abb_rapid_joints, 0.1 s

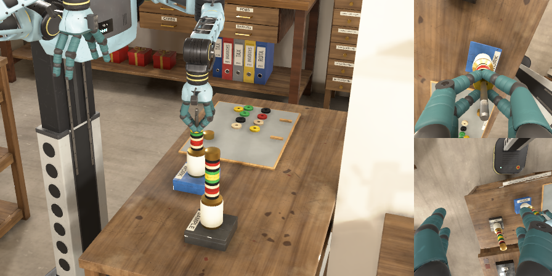R joints 171 81 -138 115 -67 115 124, 343 -379 452, 0 0 -100, 0 100 0, 112, tips 19 -66 131, 19 66 131, -19 66 131, -19 -66 131. L joints 85 -2 -94 68 87 -84 96, 471 -80 196, -1 0 -100, -90 -43 1, 0, tips 20 5 128, 19 -7 129, -19 -11 130, -19 13 130. Torso joints 871. Base. Camera 1265 -1345 953, -45 76 -47, 85 52 1
T_ROB_R: MoveAbsJ [170.9,81.5,-138.1,114.5,-67.0,115.2,123.5], vmax, fine, tool0;
T_ROB_R: g_MoveTo 111.7;
T_ROB_R: Set_thumb [18.6,-65.9,131.1];
T_ROB_R: Set_index [18.6,65.8,131.2];
T_ROB_R: Set_middle [-18.6,65.8,131.2];
T_ROB_R: Set_ring [-18.6,-65.7,131.2];
T_ROB_L: MoveAbsJ [84.6,-2.0,-94.4,68.0,86.8,-83.8,96.0], vmax, fine, tool0;
T_ROB_L: g_MoveTo 0.0;
T_ROB_L: Set_thumb [20.2,4.9,128.4];
T_ROB_L: Set_index [18.6,-7.3,128.9];
T_ROB_L: Set_middle [-18.6,-10.6,129.6];
T_ROB_L: Set_ring [-18.6,13.2,130.0];
Set_torso [870.9];
Set_base [0.0,0.0,0.0];

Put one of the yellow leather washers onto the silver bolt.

T_ROB_R: Set_thumb [18.6,-65.8,131.2];
T_ROB_R: Set_index [18.6,65.7,131.2];
T_ROB_R: Set_middle [-18.6,65.7,131.2];
T_ROB_L: MoveAbsJ [84.6,-2.1,-94.3,67.9,86.9,-84.0,94.5], vmax, fine, tool0;
T_ROB_L: g_MoveTo 12.9;
T_ROB_L: Set_thumb [19.2,18.9,130.3];
T_ROB_L: Set_index [18.6,-17.8,129.9];
T_ROB_L: Set_middle [-18.6,-17.6,129.6];
T_ROB_L: Set_ring [-18.6,18.2,130.0];
Set_base [0.1,-0.1,0.0];
